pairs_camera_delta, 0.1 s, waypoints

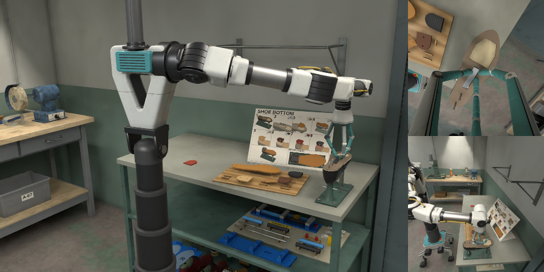R 567 82 1578, 6 95 32, 80 14 -58, 15, tips 0 -16 199, 11 7 198, -11 7 198. Base. Camera 1501, -3 -96 -27

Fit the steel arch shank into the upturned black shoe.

position x=+0 y=+0 z=+0 rotation rx=+0.0 ry=-0.5 rz=-0.3 grip=+18 thumb thumb_x=+0 thumb_y=-6 thumb_z=+1 index index_x=+11 index_y=+5 index_z=+1 middle middle_x=-9 middle_y=+4 middle_z=+1
